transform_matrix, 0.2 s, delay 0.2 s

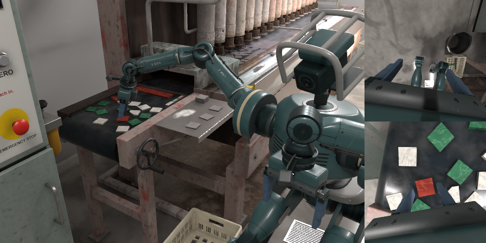R 258 -749 836, 17 -19 -97, -74 -67 1, 57. L 395 132 930, 0 0 -100, 0 -100 0, 110. Base. Camera 955 395 1433, -61 -66 -44, -73 68 -2
right matrix: 0.651 -0.740 0.167 0.258 -0.714 -0.672 -0.195 -0.749 0.257 0.007 -0.966 0.836; gripper: 0.057
left matrix: 1.000 0.001 0.000 0.395 0.001 -1.000 -0.001 0.132 0.000 0.001 -1.000 0.930; gripper: 0.110
base: 0.000 0.000 0.000

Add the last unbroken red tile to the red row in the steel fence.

right matrix: 0.648 -0.740 0.179 0.264 -0.714 -0.672 -0.197 -0.754 0.266 0.000 -0.964 0.816
